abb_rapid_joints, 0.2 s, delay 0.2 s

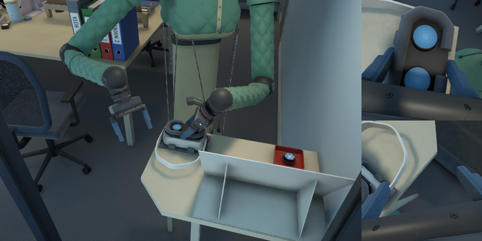R joints 0 50 -10 124 -131 70 2, 645 -358 136, 48 28 -83, 50 -86 0, 110. L joints 20 6 -38 104 53 -98 122, 586 -158 78, -22 -56 -80, -93 37 0, 83. Torso joints 813. Camera 1489 -295 855, -77 10 -63, 12 99 0
T_ROB_R: MoveAbsJ [0.4,49.7,-10.1,123.9,-130.6,70.5,2.3], vmax, fine, tool0;
T_ROB_R: g_MoveTo 110.0;
T_ROB_L: MoveAbsJ [19.6,5.7,-38.0,104.4,52.6,-97.8,122.0], vmax, fine, tool0;
T_ROB_L: g_MoveTo 83.1;
Set_torso [813.5];

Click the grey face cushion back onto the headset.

T_ROB_L: MoveAbsJ [19.7,5.7,-38.0,104.3,52.6,-97.9,122.1], vmax, fine, tool0;
T_ROB_L: g_MoveTo 107.4;
